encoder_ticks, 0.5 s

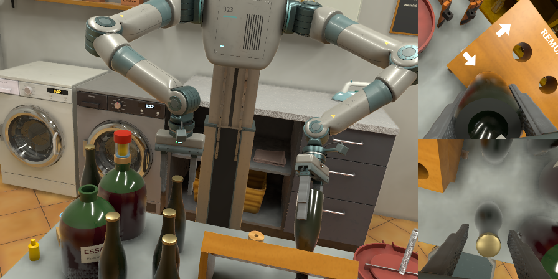R joints 78 26 -103 87 -101 71 64, 635 -132 212, 0 0 -100, 0 -100 0, 65. L joints 79 41 -124 106 14 -51 -19, 678 238 192, 66 -6 -75, 58 -60 56, 69. Torso joints 923. Base. Camera 1573 -9 744, -93 -4 -37, -8 99 9
2936,2349,873,3039,904,2855,2772,65,2950,2514,636,3251,2205,1465,1828,69,923,0,0,2048

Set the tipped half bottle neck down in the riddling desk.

2924,2346,869,3029,894,2843,2769,65,2935,2502,642,3224,2188,1472,1835,58,924,0,0,2048
